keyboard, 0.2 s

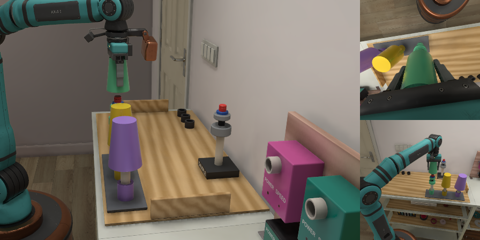R -186 314 1256, 0 100 0, -30 0 95, 68. Base. Camera 1436, 1 33 94, 100 -4 0

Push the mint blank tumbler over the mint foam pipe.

> f2 s1 x10
